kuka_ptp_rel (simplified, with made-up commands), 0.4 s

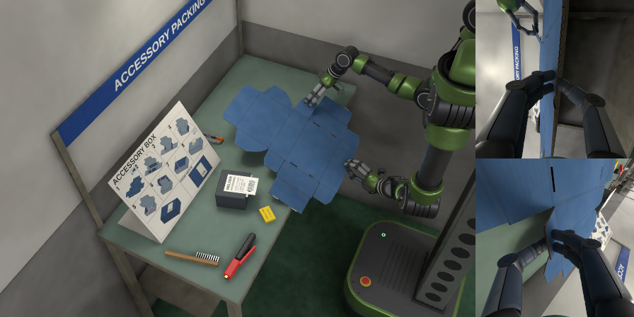R joints 9 6 93 13 -74 -96, 594 -172 911, 36 74 -57, -26 67 70, 0, tips 0 -13 143, 12 2 144, -12 2 144. L joints -75 -9 58 -80 -51 116, 362 -35 779, 96 -24 16, 17 2 -99, 0, tips 0 8 145, 12 -6 146, -12 -7 146. Torso joints 702. Base. Camera 114 1199 2259, 34 -55 -76, -88 -47 -5

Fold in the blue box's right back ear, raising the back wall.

R: PTP_REL {A1 -5.84, A2 5.23, A3 -5.06, A4 -11.15, A5 -6.82, A6 7.34}
L: PTP_REL {A1 0.08, A2 -5.84, A3 15.73, A4 15.65, A5 -0.38, A6 -16.02}
L: GRIP(0.4)
